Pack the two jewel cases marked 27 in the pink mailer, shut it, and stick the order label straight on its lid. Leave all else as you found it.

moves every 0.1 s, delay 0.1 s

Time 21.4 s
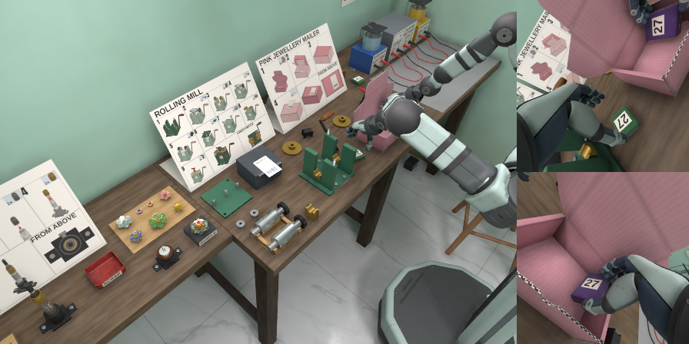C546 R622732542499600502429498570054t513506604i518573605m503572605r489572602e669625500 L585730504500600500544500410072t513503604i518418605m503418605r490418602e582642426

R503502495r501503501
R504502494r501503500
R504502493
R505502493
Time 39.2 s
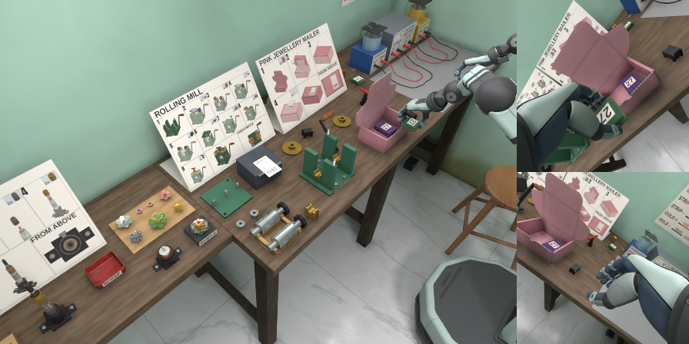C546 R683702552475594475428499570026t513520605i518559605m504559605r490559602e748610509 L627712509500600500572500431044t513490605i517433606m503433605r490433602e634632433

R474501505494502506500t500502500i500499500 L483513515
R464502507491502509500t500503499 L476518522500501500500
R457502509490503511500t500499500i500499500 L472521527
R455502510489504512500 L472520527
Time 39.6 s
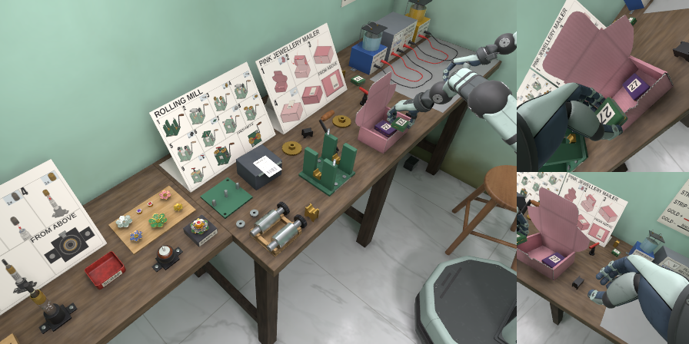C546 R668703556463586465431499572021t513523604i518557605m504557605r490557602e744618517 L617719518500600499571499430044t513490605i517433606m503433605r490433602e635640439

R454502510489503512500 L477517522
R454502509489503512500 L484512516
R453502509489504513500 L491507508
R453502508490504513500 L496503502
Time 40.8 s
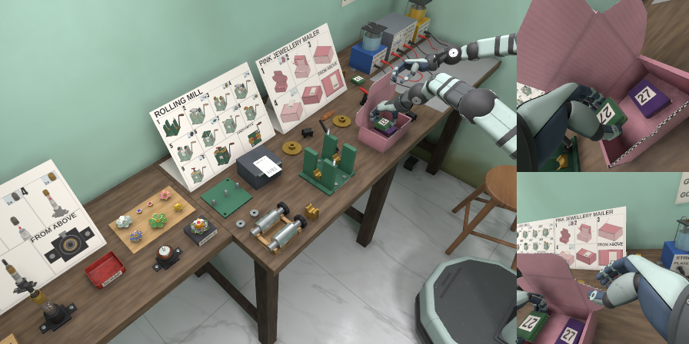C546 R628704564434553447438501578022t513522604i518557605m504557605r490557602e727650532 L609726526500600500571500430045t513490604i517433606m504433605r490433602e637649446

L500502498
L500506498500501500500
L500513498
L500520498
L500526498
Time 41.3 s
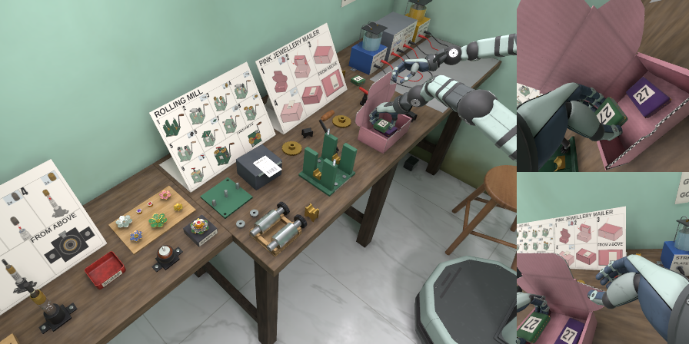C546 R628705564434553447438501578022t513522604i518557605m504557605r490557602e727650532 L609730526500600500571500429045t513490604i517433606m504433605r490433602e636652447

L500527498
L500524498
L500519498t500484498i500509499m500505499r500502500
L501513498t500494500i500503500m500502500r500501500
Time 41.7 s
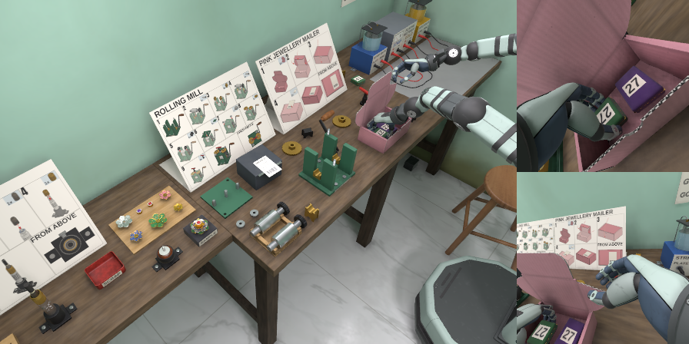C546 R628705564434553447438501578022t513522604i518557605m504557605r490557602e727650532 L609741526500600500571500429045t513490604i517433606m504433605r490433602e636659448

L501507498t500501500i500499500m500499500r500499500
L500503498
L500502498i500499500m500499500r500499500
Lt500501500i500499500m500499500r500498500
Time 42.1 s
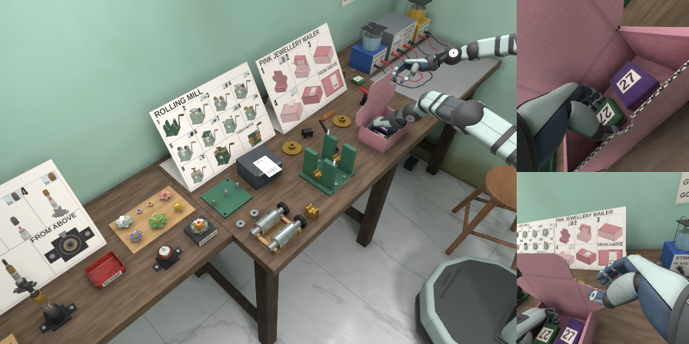C546 R628704564434553447438501578022t513522604i518557605m504557605r490557602e727650532 L609744526500600500571500429048t513492605i517431606m504431605r490432602e636660449

Lt500503500i500497500m500497500r500497500
L500498498t500504500i500496500m500496500r500496500
L500494498
L500487498t500501500r500498500
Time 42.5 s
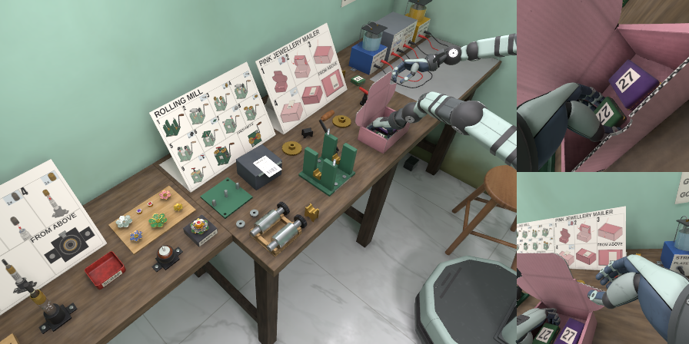C546 R628705564434553447438501578022t513522604i518557605m504557605r490557602e727650532 L609744526500600500571500429054t513495605i517428606m504428605r490428602e636660449

L501480499t500498500i500501500m500502500r500502500
L502470499502500499500t500494500i500505500m500506500r500506500e496486493
L503461498504501499500t500491500i500508500m500509500r500509500
L505454499507501499500t500489500i500509500m500505500r500505500
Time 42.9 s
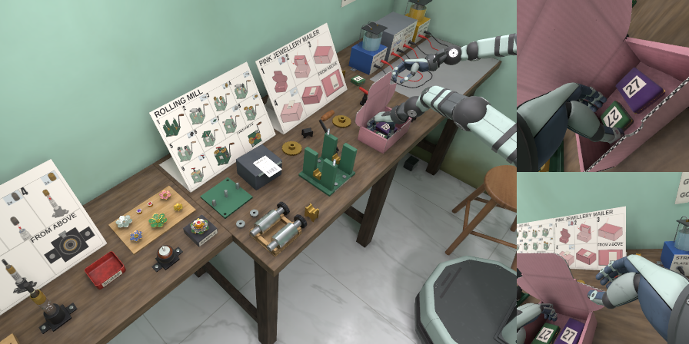C546 R628705564434553447438501578022t513522604i518557605m504557605r490557602e727650532 L610734526500600502571501429049t513492605i517430606m504431605r490431602e634652445

L508450501510501498500t500496500i500504500m500505500r500505500
L510447503513502498500t500497500i500504500
L512447506514502498500m500501500
L511449509515502497500t500492499i500507499m500502500
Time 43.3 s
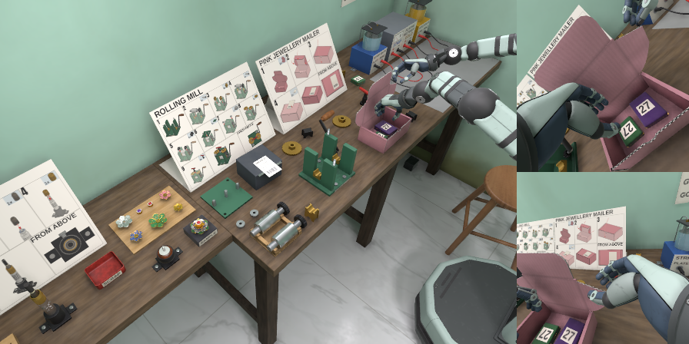C546 R628705564434553447438501578022t513522604i518557605m504557605r490557602e727650532 L613713528503598517569511428035t513485605i517438606m504437605r490437602e631640436

L510450514515503497500t500498500i500500499m500501500
L507453520515503497500i500499500
L504458526515502497500
L499468531514502497500
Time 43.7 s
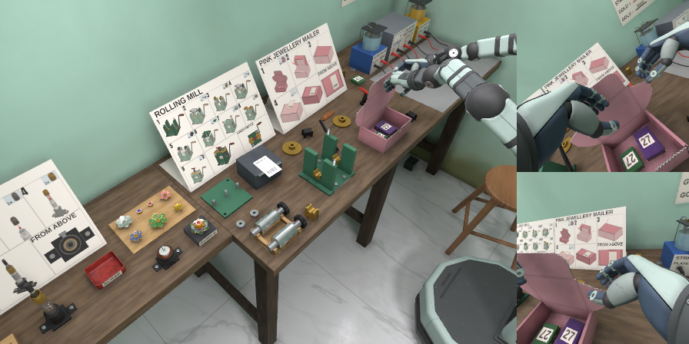C546 R628704564434553447438501578022t513522604i518557605m504557605r490557602e727650532 L617692536508592538567524430031t513482604i517439605m504438605r490438602e631636433

L496478534513502498500
L494488528510501498500
L494494518507501499500
L497498508
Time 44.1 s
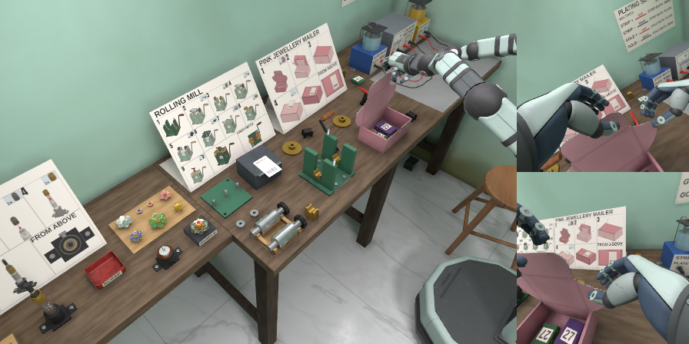C546 R628705564434553447438501578022t513522604i518557605m504557605r490557602e727650532 L615683550512584552566533433032t513483605i517439605m504438605r490438602e633641439

L499499501502500500500
hold
hold
hold
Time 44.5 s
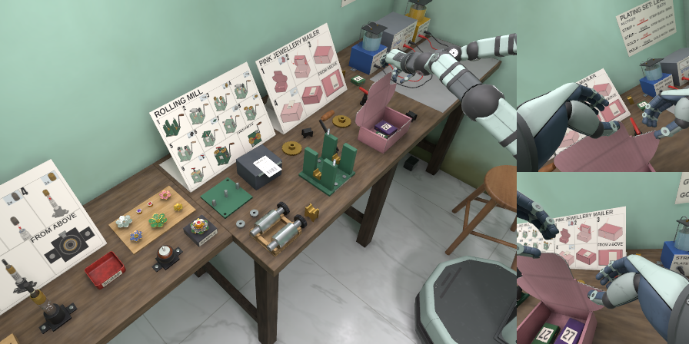C546 R628704564434553447438501578022t513522604i518557605m504557605r490557602e727650532 L615683552512583555566534433032t513483605i517439605m504438605r490438602e633641439

L500500498
L500500497
L500500497
hold
hold
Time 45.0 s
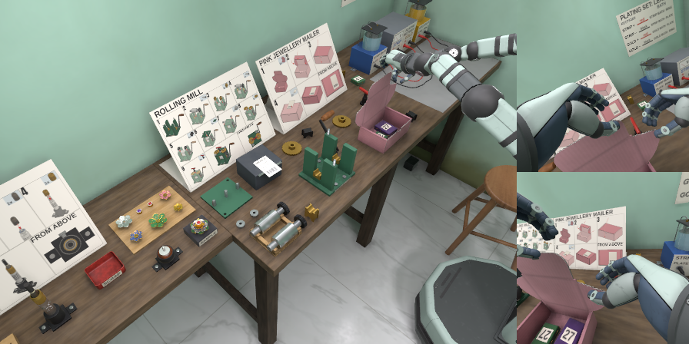C546 R628705564434553447438501578022t513522604i518557605m504557605r490557602e727650532 L615683552512583555566534433032t513483605i517439605m504438605r490438602e633641439

R499499498 L500501499
R496500497499501499500 L500502500
R492503495 L499505500
R489505493499500499500t500501500i500499500m500498500r500498500 L498507500
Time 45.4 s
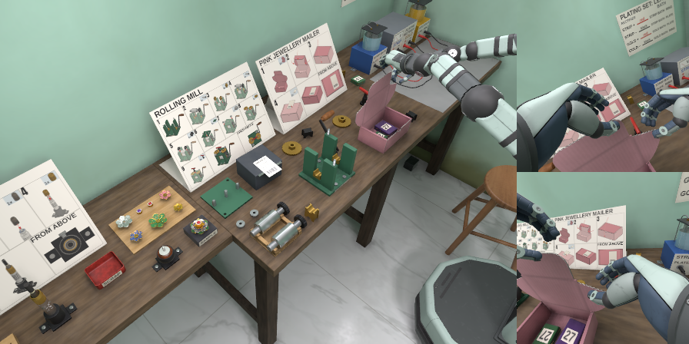C546 R626705563434553447439502579022t513522604i518557605m504557605r490557602e726650532 L614685552512583554566534433032t513483605i517439605m504438605r490438602e633642439

R488507491499500499500t500504500i500496500m500495500r500495500 L498509501
R488508489m500495500r500495500 L498509501e499512505
R490507490t500504500i500496500m500495500r500495500 L499510499e498511504
R493505492t500504500i500496500m500495500r500495500 L500511498500499500500e498510503
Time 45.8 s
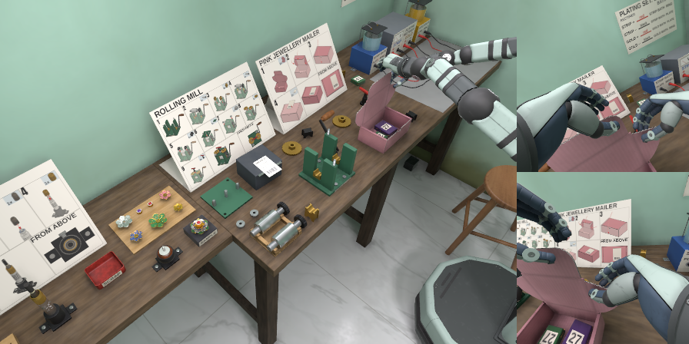C546 R621709560434553446439504579013t513526604i518553605m504551605r490552602e722653530 L613689553512583554566534433032t513483605i517439605m504438605r490438602e632645441

R496502494i500496500m500495500r500495500 L501511498
Rt499504500i500496500m500494500r500495500 L501510498
R500500498t499504500i500496500m500494500r500495500 L501508497
Rt500504500i500495500r500495500 L503505496
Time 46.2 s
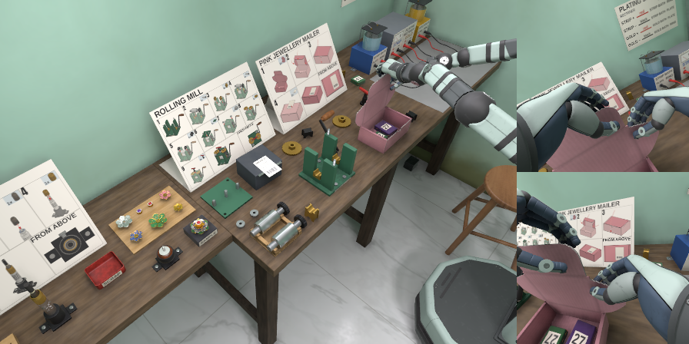C546 R620710559434553447439504579004t513530604i518548605m504545606r490546602e721653530 L614694553512583554567534434032t513483605i517439605m504438605r490438602e631648441

R501499498501500500500t500499500i500495500 L505502494501500500500
R503499497502500502500t500501500i500496500r500499500 L507500491501500501500
R505499494505501505500t501513496i499495498m500496498r500498499 L512499487502500502500
R507499492507501507500t503524490i499490495m500493496r500496498 L516500484504500504500
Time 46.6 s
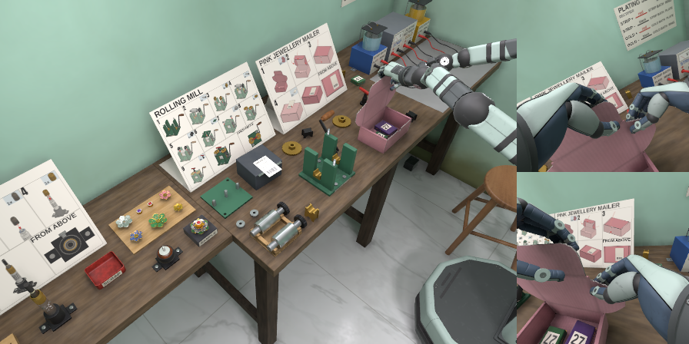C546 R621710558432553449439498579000t513531605i518543605m504543606r489544603e722652530 L617695550510582556566536434032t513483605i517439605m504438605r490438602e630646438

R508500491508500508500t504530484i499486492m501490494r501495498 L519503481506500506500
R507500492508500508500r501495498 L519506479507500507500
R506500494507500507500i499486492m500489494 L519510480508500507500
R505500495506500506500t503529485i500487493 L518513482508501508500
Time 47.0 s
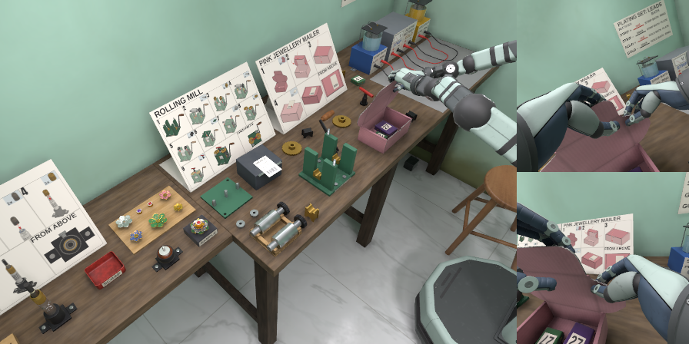C546 R624710555426550455440483578000t513532604i517541604m506542605r489543602e724652531 L624697542502577564562549439033t513483605i517437606m504437606r490437602e626644432

R503500497504500504500 L515516485507501508500
R502499498502500503500m501491495 L512518488507500507500
R500499500 L508520492507500507500i500503499m499503499
R499499501499500499500 L504522495506500507500r500503499
